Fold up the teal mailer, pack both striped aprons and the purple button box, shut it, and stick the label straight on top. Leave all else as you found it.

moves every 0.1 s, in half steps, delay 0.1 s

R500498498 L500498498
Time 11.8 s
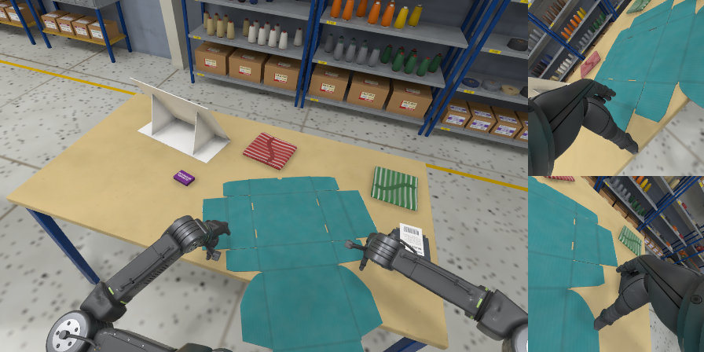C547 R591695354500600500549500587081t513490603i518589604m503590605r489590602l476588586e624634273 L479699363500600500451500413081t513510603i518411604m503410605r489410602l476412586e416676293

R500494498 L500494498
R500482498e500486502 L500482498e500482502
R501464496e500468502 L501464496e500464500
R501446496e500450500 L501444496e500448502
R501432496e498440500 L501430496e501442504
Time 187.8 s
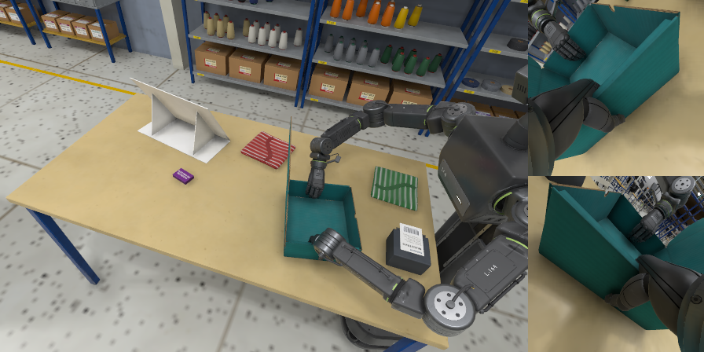C547 R570724435496600493488492401005t512525605i517542605m504543604r489544602l476545592e631667502 L564724368497599485485485402004t513467603i518451605m503451603r490452602l477453591e610662303

hold
Rt501515496
hold
hold
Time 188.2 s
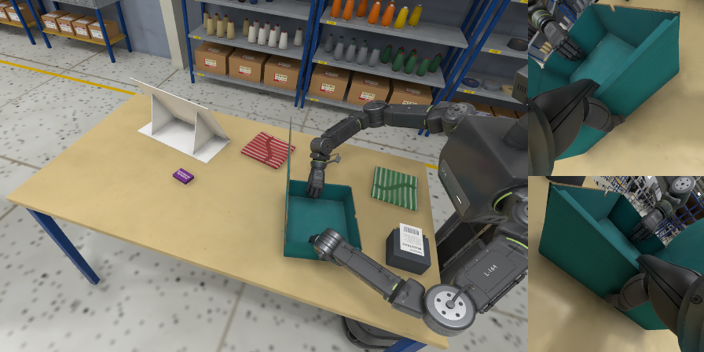C547 R570724435496600493487492401005t512525605i517542605m504543604r489544602l476545592e631667501 L564724368497599485485485402004t513467603i518451605m503451603r490452602l477453591e610662303

R505536507491502494500
R505536507489502495500
R505534507487502495500e509516498
R505534507485502495500e511516498
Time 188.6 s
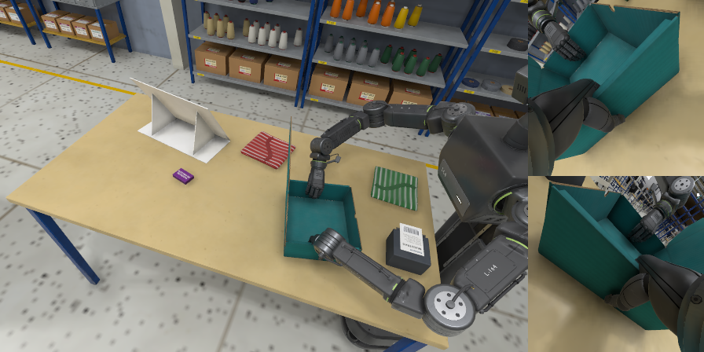C547 R570724435496600492488491401005t512524605i517542605m504543604r490544602l475545592e631668502 L564724368497599485485485402004t513467603i518451605m503451603r490452602l477453591e610662303

R505534507485502495500i500496498
R505534505482502496500
Rm500499500
Rr500499500
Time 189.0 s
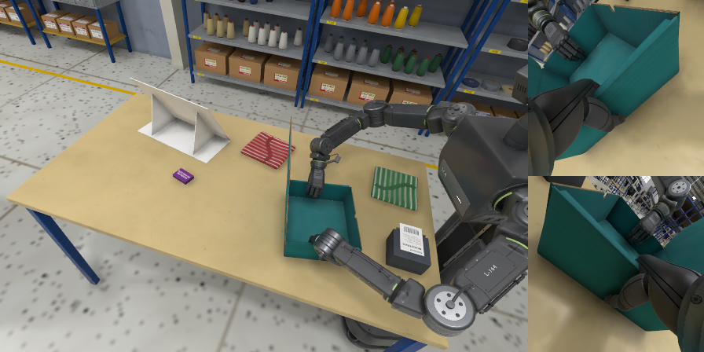C547 R570724435496599489488489401006t512523605i517541604m504542604r490543602l475545592e632667502 L564724368497599485485485402004t513467603i518451605m503451603r490452602l477453591e610662303

R505536507485502495500
hold
Rr500499500
hold
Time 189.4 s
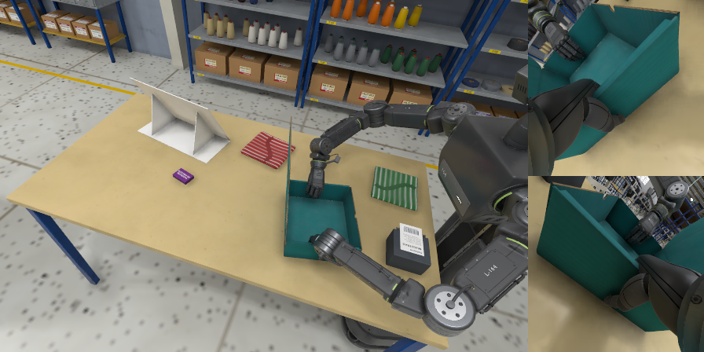C547 R570724435496599488488488401006t512523605i517541604m504542604r489542602l475545592e632668502 L564724368497599485485485402004t513467603i517451605m503451603r490452602l477453591e610662303

hold
R507528508t501511498i500498500l501500500 L502506500t504485494i499513495m500504499r500502499
R508520510t500502500i500499500l501500500 L502502500t501497499i500502499m500501500r500501500
R510510510t500499500i500501500m500501500r500501500l500501500 L502496502t500501500i500499500m500499500r500499500l500499500
R512500513t500499500i500502500m500502500r500502500l500502500 L501490504t500502500i500499500m500499500r500499500l500498500
R511482515t500499499i500503499m500503500r500503500l500503500 L501476504t500502500i500499500m500498500r500498500l500498500
R510460512t501499499i500503499m500503500r500504500l501504500 L501458504t500502500i500499500m500498500r500498500l500497500
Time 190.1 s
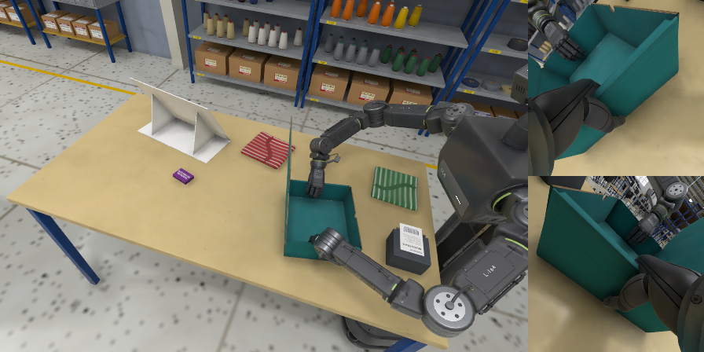C547 R570723435497599487488486402010t512520606i517542604m504543604r490543602l474546591e633668503 L564723368497599484485484402009t512469603i517448605m503448604r490449602l477451591e610661302

R507422508t501495500i500511501m500511501r500509500l501510500 L502424500t500510500i500494499m500492500r501496499l500492500
R506386501t501491500i500519501m500513501r500513500l501514501 L502390500t500515501i500487499m500488501r500491499l500488501
R504364499t500488500i500520501m500516501r500516500l501517501e497444522 L504368499t500519501i500482500m500482502r500487500l500483501e487430485
R502362498t500486499i500520500m500517500r500517501l500519500 L502366498t500519500i500482500m500481501r499483501l500482500e486422489
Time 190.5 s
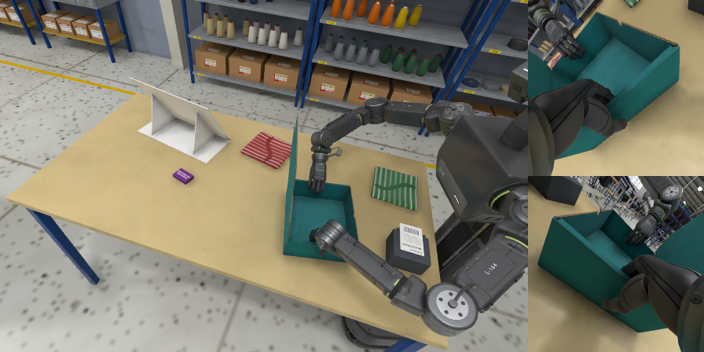C547 R571712437498599483487483402030t513514605i517557605m504555605r489555602l475558592e634662507 L563711368497598483485483403030t512481604i517438605m503438604r490442602l477441592e609655300

R502398498t500488499i500515500m500518500r500519500l501513499 L502398498t500513500i500490500m500488500r500487501e490434492
R502440498t500494500r500512500l502507499 Lm500495500r500490500
R502476500t500499500r500507499l502503499 Lm501500500l500498500
Lm500501500l500498499
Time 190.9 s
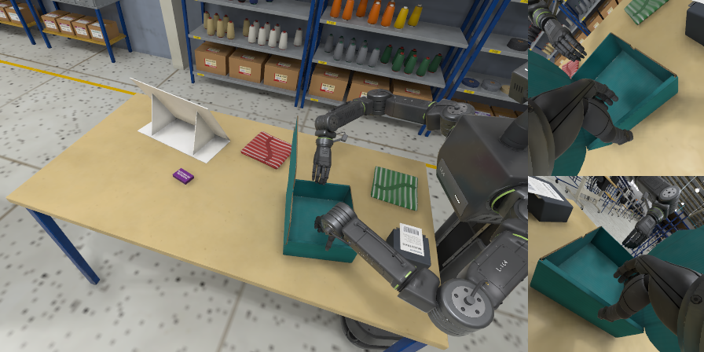C547 R571696436498598483486483402061t513502605i517575605m504575605r489575602l477575592e634657508 L564696368497598483485482403060t512496604i518425605m503424605r490425602l477425592e608647299

Rl500503499 Lm500501500l500497499
Rl500501500
Rl500501500
hold
hold
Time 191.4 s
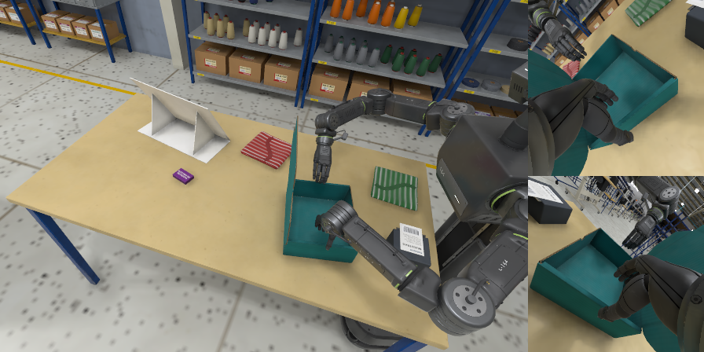C547 R571696436498598483486482402060t513503604i517576605m504576605r489576602l477577591e634657508 L564696368497598483485482403060t512497604i518425605m503424605r490425602l477424591e608647299

L504500499
hold
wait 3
R502482502498502502500t500505500i500494500m500495500r500495500l500495501 L503484515505486503500t500505500i500495500m500495500r500495500l500495498
R501466504493504503500 L505466532511474506500t500510500i500489500m500490500r500489500l500494497
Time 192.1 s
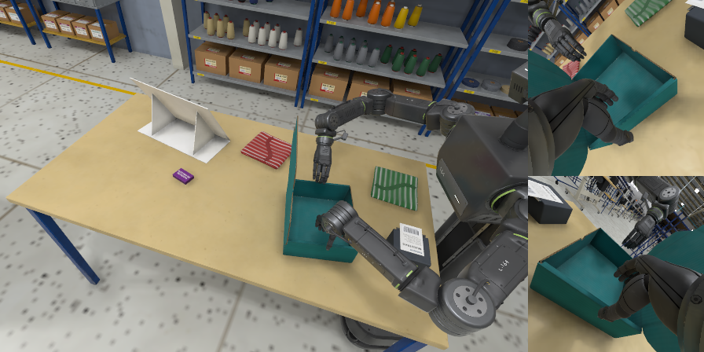C547 R571696436498598482486482403058t513503604i517574605m504575605r489575602l477575591e634657508 L564696368497599483486483402062t512498604i518424605m503423605r490423602l477423591e608647298

R500450508491506504500t500505500i500494500m500495500r500495500l500495500 L507452544514462509500t500513499i500487499m500487500r500487500l500490495
R502446511489506504500t500505500i500495500m500495500r500495500l500496500 L509444551516456510500l499492496
R502446511489506504500t500504500i500495500m500495500r500495500l500496500 L509442553516454510500
R502444511489506502500t500504500i500495500m500495500r500495500l500496500 L509444553518454510500l499496498
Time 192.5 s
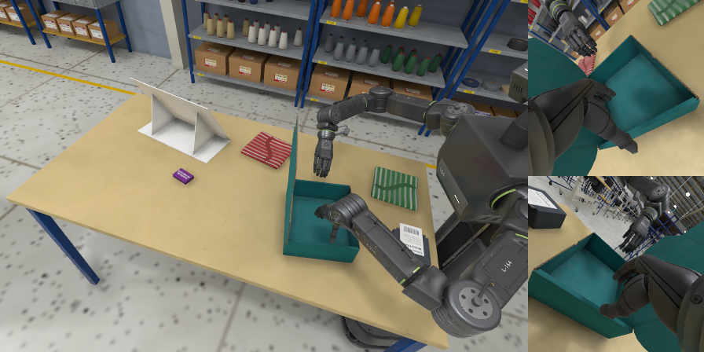C547 R571688438495597477484477404045t513510604i517567605m504568605r489568602l477569592e636655511 L564688376495599489508490401081t512510603i518411604m503411605r490411602l477414587e609644297

R500444510489506502500t500504500i501495500m500495500r500495500l500496500 L507444553518454510500
R500444510487508501500t500504500i501495500m500495500r500495500l500496500 L509444553518454510500
R500444510487508503500t500504500i500495500m500495500r500495500l500496500 L509444553518454510500
R500444508487508503500t500504500i500496500m500495500r500495500l500496500 L508444555518454510500
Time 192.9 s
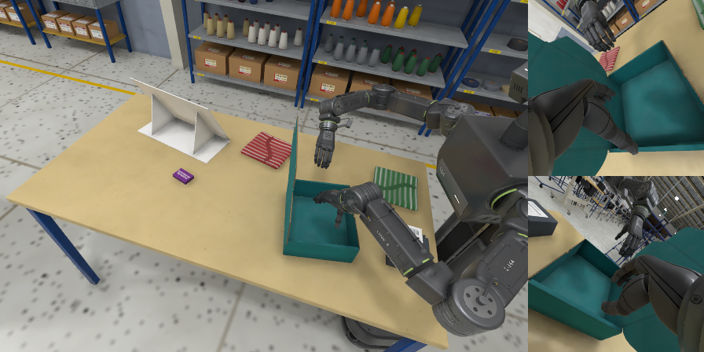C547 R570679439494596472480471406034t513514604i518560605m504561605r489562602l477564592e638653512 L565680384492600497533500406081t512511603i518411604m503411605r490411602l476412586e609642297

R502444511489506504500t500504500i500496500m500495500r500495500l500496500 L508442555518456510500
R502444511489506504500t500505500i500496500m500495500r500495500l500496500 L508442555518456510500e479476528
R502444511489506504500t500505500i500496500m500495500r500495500l500495500e508482508 L509442553518454510500e477478532
R500444508487506503500t500505500i500496500m500495500r500495500l500495500 L511444554516454510500
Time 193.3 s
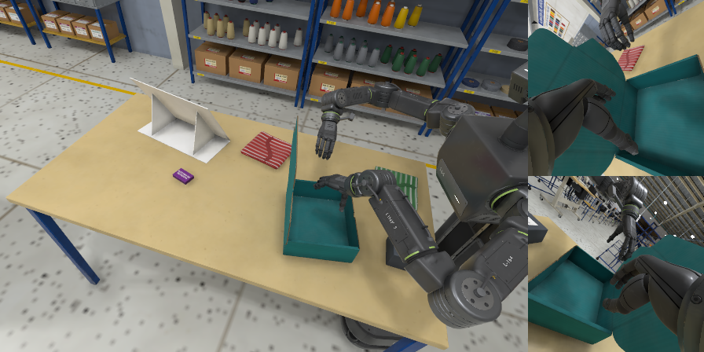C547 R570671441491594466478465409023t513520605i518555605m504555605r489556602l477558592e640651514 L566671393486599503554510416081t512511603i518411604m503411605r490411602l476412586e606639301

R500442510487506503500t500505500i500496500m500495500r500495500l500495500 L511442554518454510500
R500444508487506501500t500505500i500495500m499495500r500495500l500495500 L511444554518454510500
R500444508489508502500t500505500i500495500m499495500r500495500l500495500 L508444555518454510500e471466559
R500444508489508504500t500505500i500495500m500495500r500495500l500494500 L508444555518454510500e472450563
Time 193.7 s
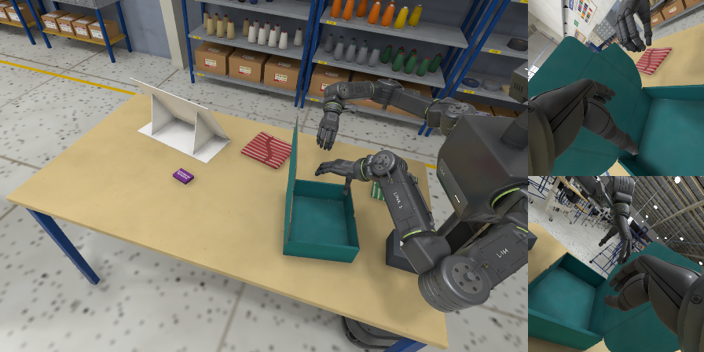C547 R570662442488591461475459412011t513525605i518550605m503549605r489549602l477552592e641649515 L567662402480598508572520434081t512511603i518411604m503411605r490411602l476412586e602636308

R502444511489508504500t500505500i500495500m500495500r500495500l500494500 L509442553518454512500e474438570
R502444511489506504500t500505500i500495500m500494500r500495500l500494500 L511442554518454512500e478432573
R502444509489506504500t500505500i500495500r500496500 L511442554518454512500e482426580
R500446508489506502500t500505500i500496500 L509446551516456510500e493404578
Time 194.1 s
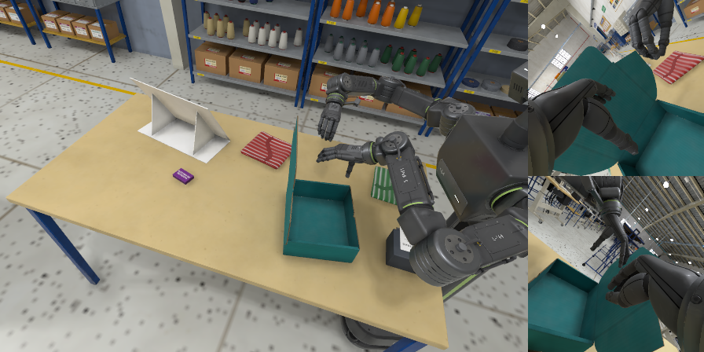C547 R569653444485588456473453416000t513531605i518544606m503542606r489543602l476545592e643647516 L567654410472595511584530455081t512511603i518411604m503411605r490411602l476412586e598626319

R501460504491504502500t500505500 L506460538511468506500e501416562
Rt500504499i500497499m500499499 Le504442538
Rt500508497i499495498m500498499 L503488507503492503500
Rt500506498i499496499m500499499 L502496498
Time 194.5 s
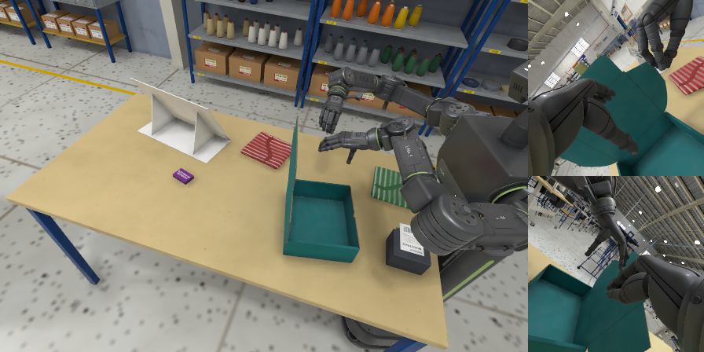C547 R569649445484587453472450418000t513535605i518542606m503541605r489542602l477544592e643646517 L568649416468594511589534469081t512511603i518411604m503411605r490411602l476412586e598615327

Rt500505499
Rt501504499 L503500497500500500500
hold
Rt501503499
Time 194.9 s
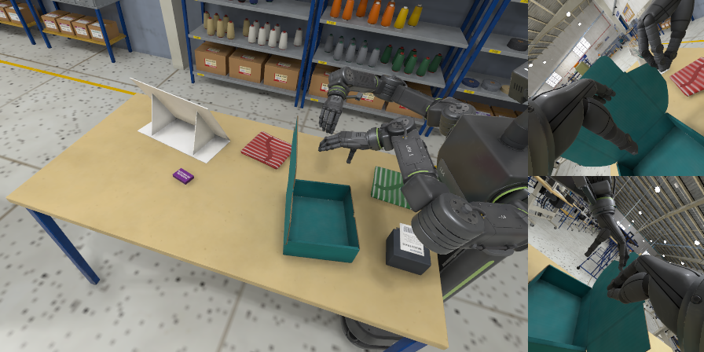C547 R569649445484587453472450418000t512535605i517543606m503541605r489542602l477544592e643646517 L568649415468594511589534469081t512511603i518411604m503411605r490411602l476412586e598615327

Rt501504499
R505498497
hold
Rt501504499i500497499
hold
Rt501503499
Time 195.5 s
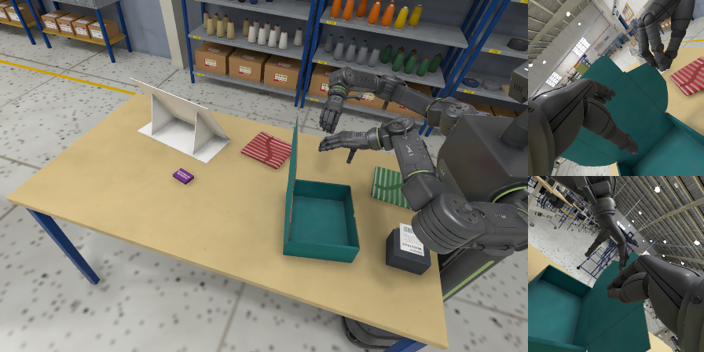C547 R569649445484587453472450418000t512535605i518543606m503541605r489542602l477544592e643646517 L568649415468594511589534469081t512511603i518411604m503411605r490411602l476412586e598615327

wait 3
B496498500
B488494499
R504498499 B479490498
B471486497
